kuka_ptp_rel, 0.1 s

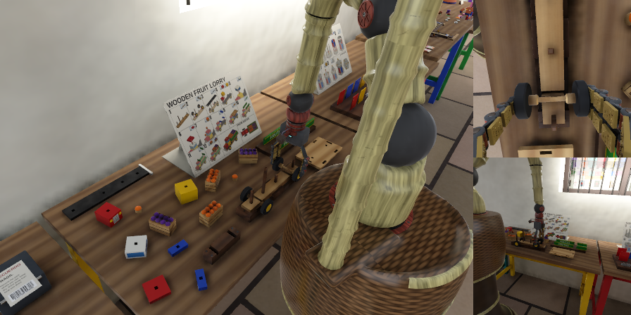R joints 21 34 31 107 2 7 51, 449 -156 71, 1 0 -100, 96 28 1, 103. Torso joints 384. Base. Camera -237 570 871, 64 -46 -62, -55 -83 4

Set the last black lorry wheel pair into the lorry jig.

PTP_REL {A1 -0.08, A2 -0.01, A3 0.00, A4 0.00, A5 0.03, A6 0.01, A7 0.05}
GRIP(93.1)
